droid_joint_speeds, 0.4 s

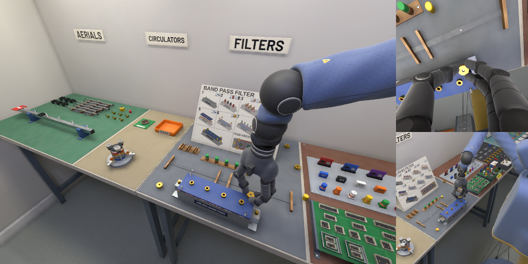R joints 119 23 -110 131 -67 14 -44, 536 -21 85, 1 0 -100, -49 -87 -1, 11, tips 0 -18 176, 15 16 178, -15 17 177. Torso joints 595. Camera 140 24 576, 78 27 -57, 32 -95 0

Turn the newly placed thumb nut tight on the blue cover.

[-0.05, 0.03, 0.05, 0.00, -0.06, -0.02, 1.80, 1.00, 0.000, 0.000, 0.000, 0.000, 0.000, 0.000, 0.000, 0.000, 0.000, 0.002]
